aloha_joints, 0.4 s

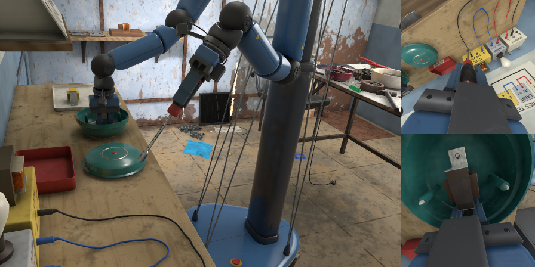R joints -18 31 42 0 -73 109, 567 -54 826, 0 0 -100, -100 1 0, 24. L joints 28 -8 134 8 -89 120, 449 375 1082, 59 16 -79, 42 78 47, 33. Torso joints 803. Base. Camera 710 1100 1350, -36 -84 -41, -93 36 8
[0.481, -0.133, 2.330, 0.133, -1.551, 2.093, 0.35, -0.321, 0.546, 0.731, 0.002, -1.280, 1.898, 0.26, 0.803, 0.000, 0.000, 0.000]

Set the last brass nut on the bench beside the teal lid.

[0.481, -0.134, 2.332, 0.133, -1.550, 2.093, 0.00, -0.321, 0.546, 0.733, 0.002, -1.281, 1.898, 0.00, 0.803, 0.000, 0.000, 0.000]
